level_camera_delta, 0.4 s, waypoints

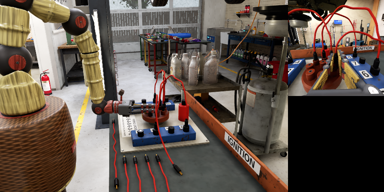R 38 429 1014, 100 4 -1, -1 -2 -100, 13. Base. Camera 548, -1 34 94, 100 4 0

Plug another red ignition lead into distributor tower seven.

R500499500501500500515 B500500500
